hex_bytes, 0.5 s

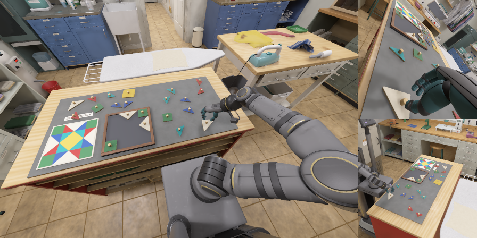R 151 512 369, -3 100 1, -92 -3 40, 21, tips 12 23 105, 18 56 106, 3 56 105. Base. Head -14 54. Camera 574, 0 81 58, 100 0 0

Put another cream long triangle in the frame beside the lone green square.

7F680A875800800800BAF800800800800800800800800800800800800800800
